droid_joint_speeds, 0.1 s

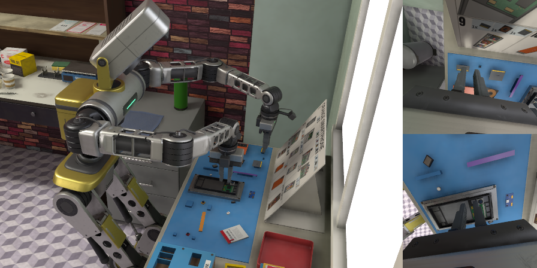R joints 93 6 -105 82 -85 76 -15, 440 33 38, 0 0 -100, 100 1 0, 17. L joints 85 40 -89 69 87 -87 25, 551 271 55, 0 0 -100, -8 -100 0, 17. Torso joints 351. Base. Camera 658 -1200 994, -21 82 -53, 97 26 2

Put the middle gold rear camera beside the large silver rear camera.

[-0.06, -0.04, -0.02, -0.12, -0.03, -0.03, -0.07, 0.85, 0.00, 0.01, 0.00, 0.02, 0.00, 0.00, 0.01, 0.84, 0.000, 0.000, 0.000, 0.00]
